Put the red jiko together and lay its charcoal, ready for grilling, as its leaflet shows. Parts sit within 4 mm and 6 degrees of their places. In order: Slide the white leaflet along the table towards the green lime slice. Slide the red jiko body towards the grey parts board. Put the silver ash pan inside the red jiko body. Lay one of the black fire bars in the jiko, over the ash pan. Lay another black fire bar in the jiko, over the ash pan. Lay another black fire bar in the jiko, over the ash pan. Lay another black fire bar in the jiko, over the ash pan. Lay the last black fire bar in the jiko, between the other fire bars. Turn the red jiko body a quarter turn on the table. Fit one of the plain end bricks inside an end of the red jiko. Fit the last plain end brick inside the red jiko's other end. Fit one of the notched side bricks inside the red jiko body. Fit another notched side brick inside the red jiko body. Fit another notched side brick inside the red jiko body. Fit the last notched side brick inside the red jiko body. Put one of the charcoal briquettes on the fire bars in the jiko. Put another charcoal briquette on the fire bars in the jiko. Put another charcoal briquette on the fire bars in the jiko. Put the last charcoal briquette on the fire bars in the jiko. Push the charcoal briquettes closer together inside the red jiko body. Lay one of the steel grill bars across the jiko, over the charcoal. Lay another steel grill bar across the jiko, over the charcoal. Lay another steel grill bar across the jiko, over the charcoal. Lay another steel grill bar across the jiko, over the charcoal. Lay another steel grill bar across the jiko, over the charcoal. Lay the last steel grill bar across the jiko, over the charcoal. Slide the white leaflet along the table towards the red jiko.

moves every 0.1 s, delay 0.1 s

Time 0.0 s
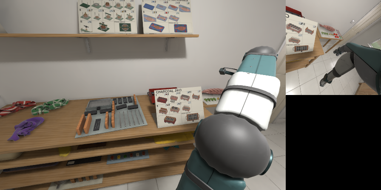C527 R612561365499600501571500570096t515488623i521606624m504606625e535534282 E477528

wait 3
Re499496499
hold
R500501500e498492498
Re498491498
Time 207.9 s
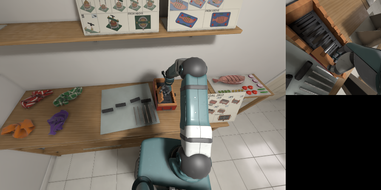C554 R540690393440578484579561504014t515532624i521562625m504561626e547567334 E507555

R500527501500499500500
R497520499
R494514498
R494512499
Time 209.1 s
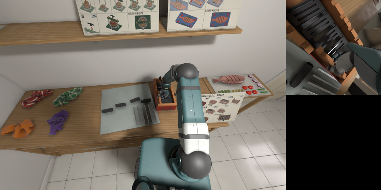C554 R537704393440578482579561505015t515531624i521562625m504561625e546578339 E507555

R489498500500498500500t500497500i500504500m500504500
R492499499t499491500i500510499m500512500
Rt500490500i500512500m500512500
Rt500493500i500510499
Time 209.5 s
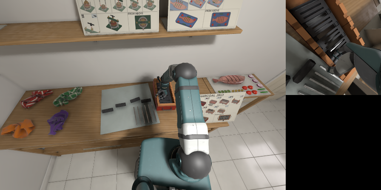C554 R534703392441578481579561507031t515524624i521570625m504570626e544577339 E507555

R501500500t500498500i500503500m500502500
Ri500499500
hold
Ri500498500
R501499500
hold
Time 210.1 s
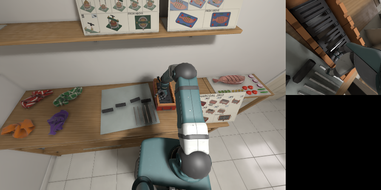C554 R534703392441578481579561507039t515520624i521574625m504574625e544577339 E507555

hold
hold
R500489500
R500478500
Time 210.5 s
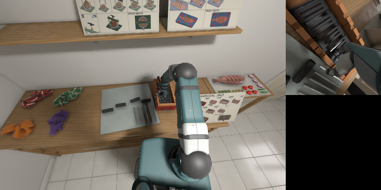C554 R534703392441578481579561507039t515520624i521574625m504574625e544577339 E507555

R500472499
R500474499
R500484500
hold
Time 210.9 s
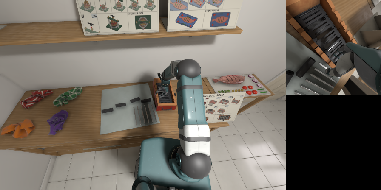C554 R534693392441578481579561507039t515520624i521574625m504574625e544570335 E507555

hold
hold
hold
R500499500t500499500i500502500m500499499
Rt500493501i499510502m501490495
